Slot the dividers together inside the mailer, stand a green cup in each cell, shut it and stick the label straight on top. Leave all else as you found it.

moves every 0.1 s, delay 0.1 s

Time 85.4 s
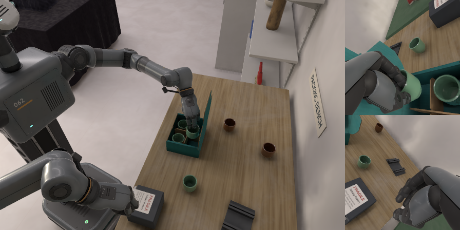C546 R462668321500600500600500507012t516533624i525561625m506561624r487540567e353640297 L519701426515599494478510597001t517464623i524446624m506447624r486457556e444669511

L502508496499501498500
L503512495498500498500t502485495i499511495
L504518496498500497500
L503522497
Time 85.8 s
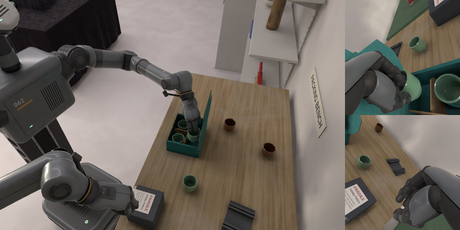C546 R462668321500600500600500507012t516533624i525561625m506561624r487540567e353640297 L521705424518598491479513597001t517464623i524447624m506447624r486457556e443671510

L501524498499501499500
L500525499
L499525500
L500521501
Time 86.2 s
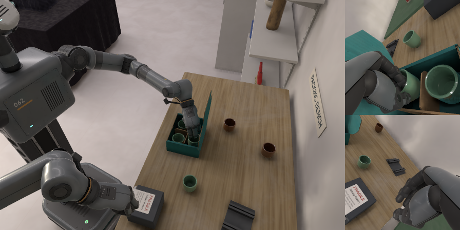C546 R462668321500600500600500507012t516533624i525561625m506561624r487540567e353640297 L521717423520598490480514597001t517465623i524447624m506447624r486457556e441676508

L500516500
L499510500
L499506500
L499503500
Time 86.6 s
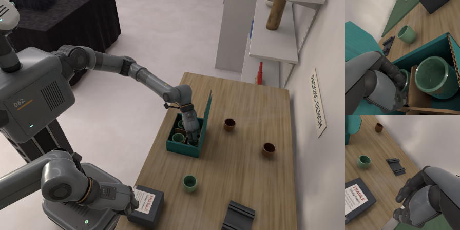C546 R462668321500600500600500507012t516533624i525561625m506561624r487540567e353640297 L521722424520597490480514597001t517465623i524447624m506447624r486457556e440678507

hold
L500503500500500500500
hold
hold
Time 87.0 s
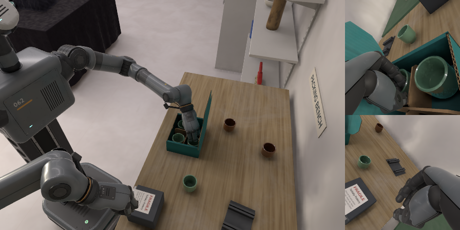C546 R462668321500600500600500507012t516533624i525561625m506561624r487540567e353640297 L521722424521597490480515597001t516465623i524447624m506447624r486457556e440678507

L500500500500500500500
hold
hold
hold
hold
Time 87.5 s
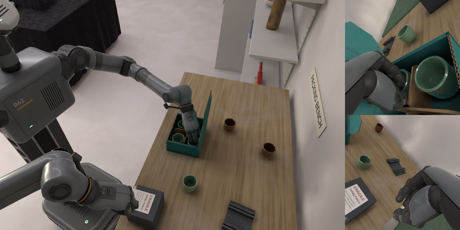C546 R462668321500600500600500507012t516533624i525561625m506561624r487540567e353640297 L521722424521597490480515597001t517465623i524447624m506447624r486457556e440678507

L500500500
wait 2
Lm500506497
Lt501488496i499508497m500505498
L500502500t500496499i500503499m500502499
L500503500t500501500i500499500m500499500
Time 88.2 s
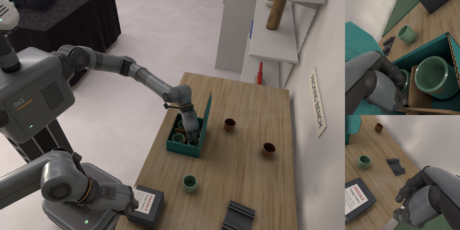C546 R462668321500600500600500507012t516533624i525561625m506561624r487540567e353640297 L521722424521597490480515597002t516465623i524447624m506447624r486457556e440678507

L499503500t500501500i500499500
Lt500502500i500498500m500498500
Lt500502500i500498500m500497500
L500501500t501502500i500497500
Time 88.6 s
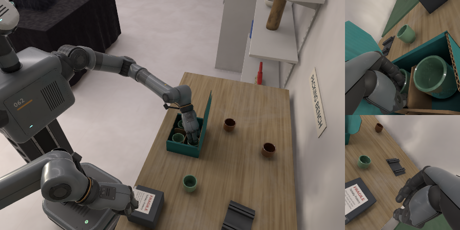C546 R462668321500600500600500507012t516533624i525561625m506561624r487540567e353640297 L521723424520597490480515597006t516467623i524445624m506445624r486457556e440678507

Lt501502500
hold
hold
Lt500501500
Li500501500
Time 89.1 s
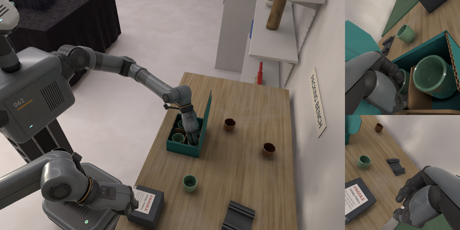C546 R462668321500600500600500507012t516533624i525561625m506561624r487540567e353640297 L521723424520597490480515597010t517469623i524442624m506443624r486457556e440678507

L500499500
hold
L500497500
L500493500
L500488500t500499500i500497500m500497500r500501503
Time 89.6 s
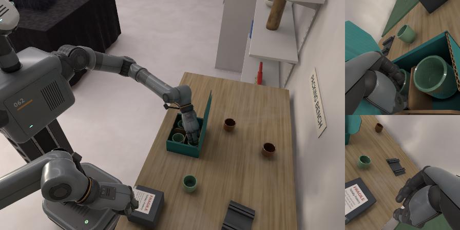C546 R462668321500600500600500507012t516533624i525561625m506561624r487540567e353640297 L521722424520597490480515597010t517470623i524443624m506443624r486457556e440678508

L499482500t500498500r500502506
L498478498500499501500i500496500r500502508
L494477491500497501500m500498500
L489479484501494501500r500500504
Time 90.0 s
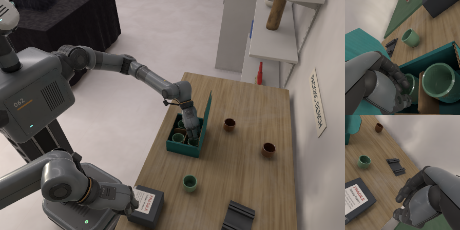C546 R462668321500600500600500507012t516533624i525561625m506561624r487540567e353640297 L521715423520597490480515597011t517468623i525440624m506440624r487459562e441676509

L481485474501491501500r500500503
L475490465501488501500
L473496459502486502500
L475498455501485502500
